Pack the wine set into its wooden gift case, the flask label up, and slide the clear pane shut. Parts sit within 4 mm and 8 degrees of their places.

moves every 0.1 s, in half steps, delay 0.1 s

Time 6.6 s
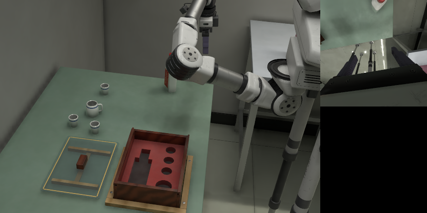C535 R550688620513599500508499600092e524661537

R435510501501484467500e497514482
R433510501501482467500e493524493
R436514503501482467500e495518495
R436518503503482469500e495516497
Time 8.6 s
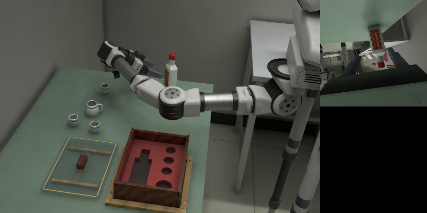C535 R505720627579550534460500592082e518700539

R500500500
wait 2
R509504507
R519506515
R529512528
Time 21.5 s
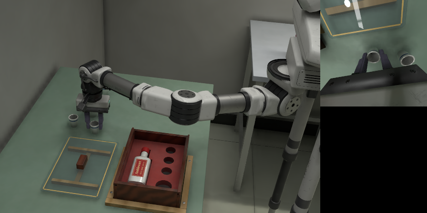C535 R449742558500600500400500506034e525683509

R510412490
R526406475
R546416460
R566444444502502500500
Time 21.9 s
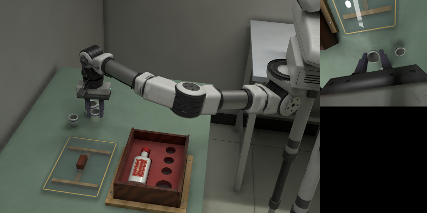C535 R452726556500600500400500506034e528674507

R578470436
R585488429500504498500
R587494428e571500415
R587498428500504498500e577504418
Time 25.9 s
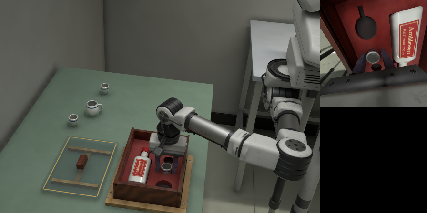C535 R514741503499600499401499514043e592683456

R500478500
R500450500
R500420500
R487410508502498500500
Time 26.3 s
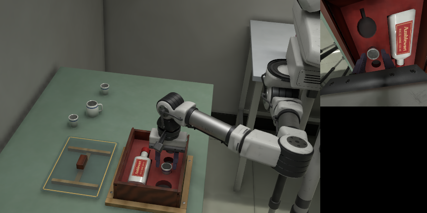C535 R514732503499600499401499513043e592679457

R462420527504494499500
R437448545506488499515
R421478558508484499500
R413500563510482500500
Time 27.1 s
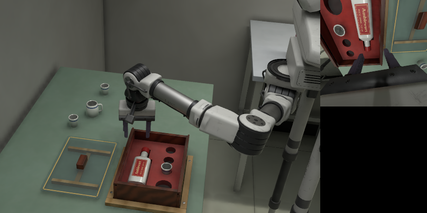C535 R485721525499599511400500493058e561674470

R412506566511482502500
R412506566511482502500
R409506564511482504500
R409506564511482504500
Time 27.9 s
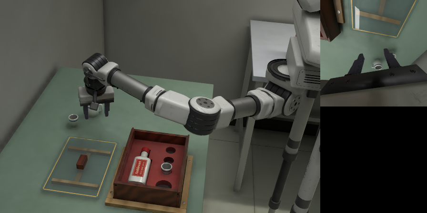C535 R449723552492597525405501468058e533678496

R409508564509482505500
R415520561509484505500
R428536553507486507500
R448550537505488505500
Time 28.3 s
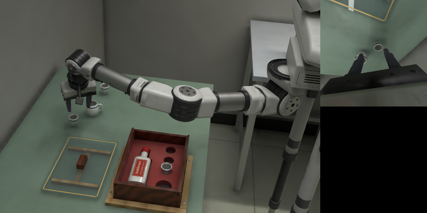C535 R434725564488595529409501459058e525681511

R469552520
R485540505
R496524499500500502500
hold
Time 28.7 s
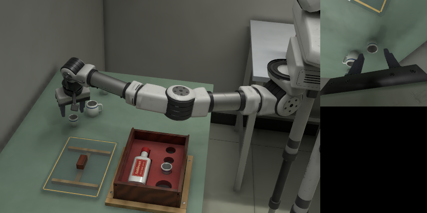C535 R428734568485594530411500455058e521686519

R500504500
hold
hold
hold
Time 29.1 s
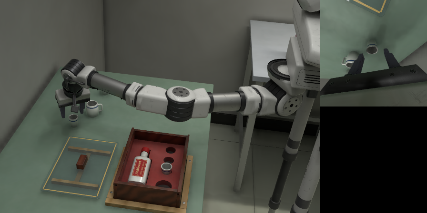C535 R428735568485594530411500455058e522687518

hold
R502514500
R502528502
R502536502
R500532502
R500520500
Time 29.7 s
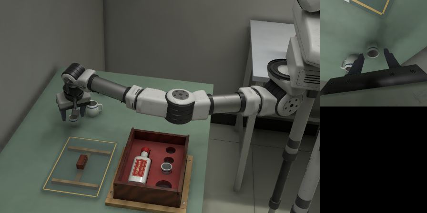C535 R428740568485594530411500455058e522690517

hold
hold
R500500500500500500469
hold
hold
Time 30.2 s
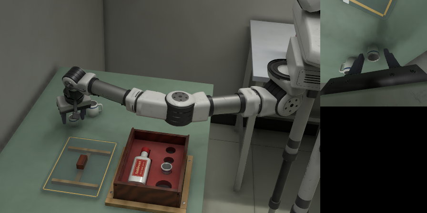C535 R428742568485594530411500455058e522690517

hold
hold
hold
hold
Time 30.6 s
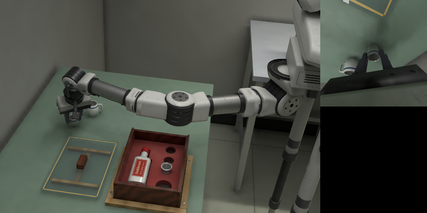C535 R428742568485594530411500455034e522690517

hold
R500484500500500500492
R500464500
R504432499
R511410496500502500500
R534404486500506500500
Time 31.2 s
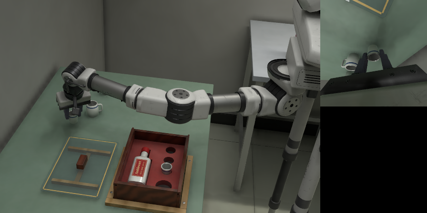C535 R428735568485594530411500455034e522687518

R556416474500510500500
R579444464502516500500
R595470460502520498500
R602488456502520498500
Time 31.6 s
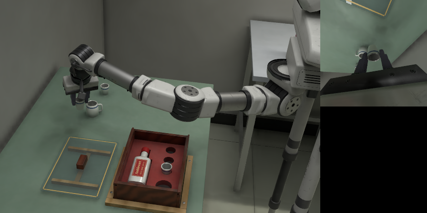C535 R441718562487594532407499463034e530678501

R606494456500520498500
R606498456500520498500
R606500456500522498500
R606500456502522498500
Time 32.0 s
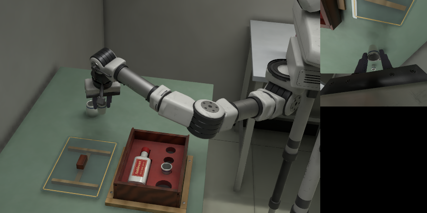C535 R462717553491594533403499476034e543679483

R606498456502520500500
R604498456502520500500
R604498458500522498500
R604500456500522498500
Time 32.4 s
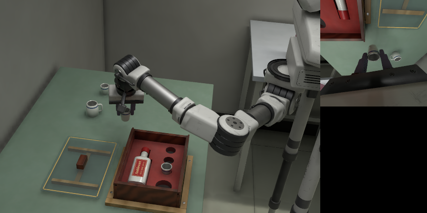C535 R481716545495594534401499488034e555680472

R606500456500520498500
R606500456502520498500
R602504458502520498500
R589526463500518498500
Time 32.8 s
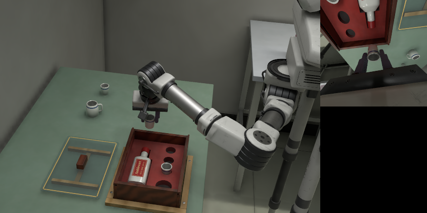C535 R505716535501594534400500505034e576684460

R572546471500516500500
R546556482
R521550492
R506532499500502498500
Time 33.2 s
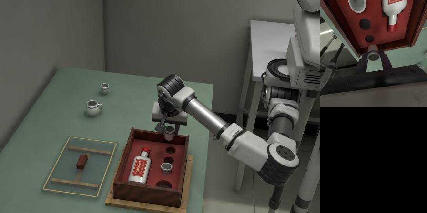C535 R517725529504594534401499513034e586692457

R502516500
hold
hold
hold
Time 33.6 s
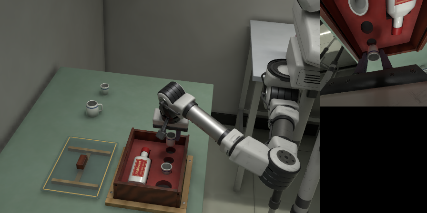C535 R518728529505594533401500514034e586693457

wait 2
R500516500
R502530500
R502538502
R502538502
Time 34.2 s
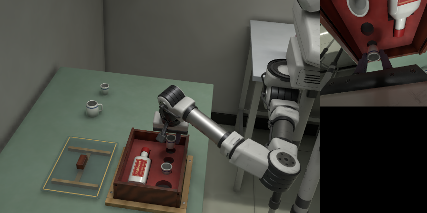C535 R518732529505594533401500514034e587695457

R502536500
R500530500
R500520500
R500510500
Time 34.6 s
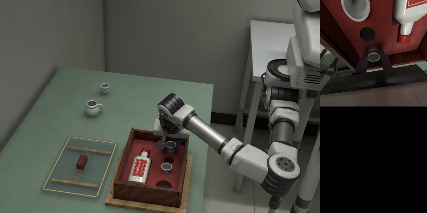C535 R518739529505594534401500514034e588699457

R500504500
hold
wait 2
R500500500500500502510
R500500500500500502509
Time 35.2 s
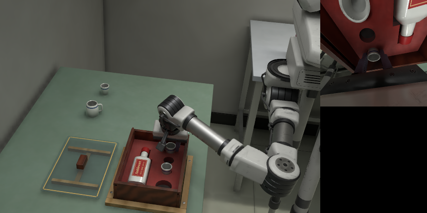C535 R518740529505594533401500514034e588699457

hold
hold
hold
hold
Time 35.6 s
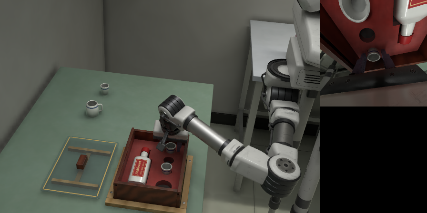C535 R518740530504594534401499514043e588699457

R500490500
R500474500
R498446500
R496416503
R485412521
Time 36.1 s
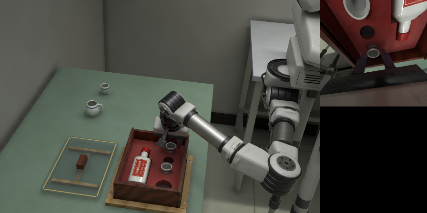C535 R518732530504594534401499514043e587694457

R464432551498498498500
R444462576496498499515
R434486590496498501500
R431500593496498501500
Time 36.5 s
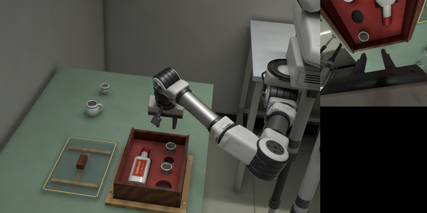C535 R510720541504595532401500513043e570685463

R431506593494496501500
R431506593
R431506593496496503500
R431504593496496503500
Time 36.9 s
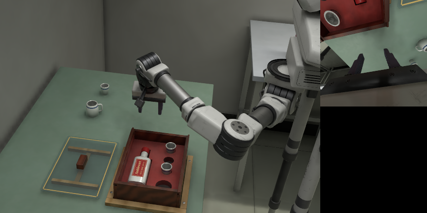C535 R496721560504596529401501511058e549680477

R431506593494498501500
R431506593494498501500
R431506593494498501500
R431506593496496503500
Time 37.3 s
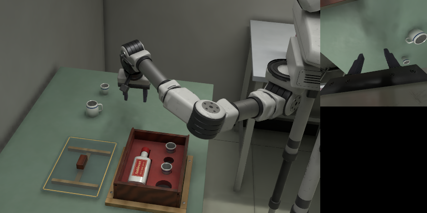C535 R483721580503597525400501509058e533677496

R431506593496496503500
R430506591494498503500
R430506591494498501500
R430508591494498501500
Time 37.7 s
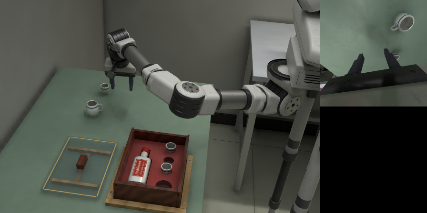C535 R469722599502598522400500508058e523676519

R430508591496496501500
R436518586496496501500
R442536577496498503500
R457552556496500503500
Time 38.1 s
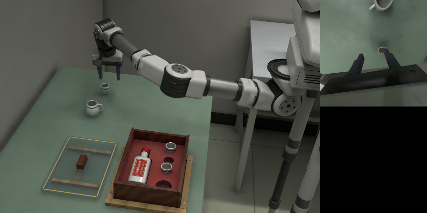C535 R456724617502598519400501506058e519679547

R474556529
R487546508
R496526501
R498510500
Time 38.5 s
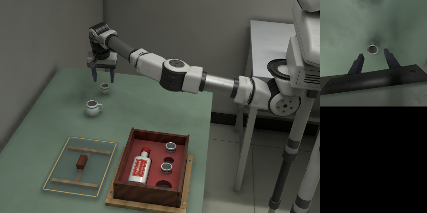C535 R451734623501598518400500506058e518683554

hold
R500502498
hold
hold
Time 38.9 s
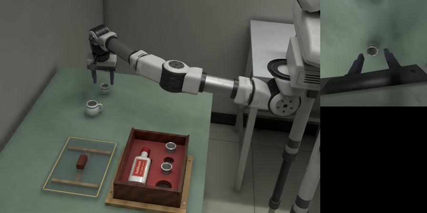C535 R451735623501598518400500506058e518683553

hold
R500514502
R502530502
R504540501
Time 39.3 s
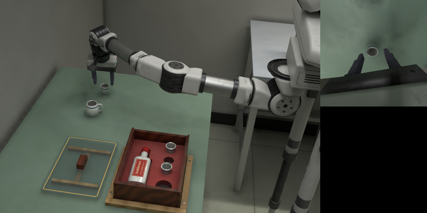C535 R451737624501598518400500506058e518685553

R504536501
R502522502500498500500
hold
hold
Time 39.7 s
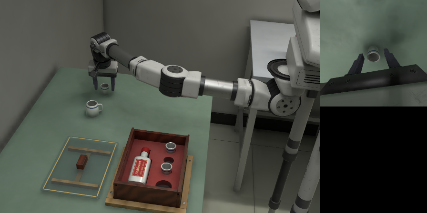C535 R452742624501598518400500505058e518687552

R500500500500500500468
hold
hold
hold
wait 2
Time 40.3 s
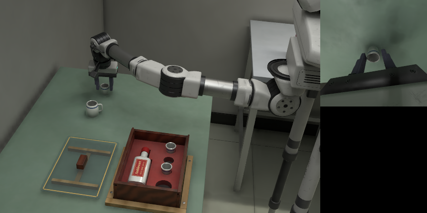C535 R452742624501598518400500505034e518687552

hold
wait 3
R500482500
R502460500
R503428495
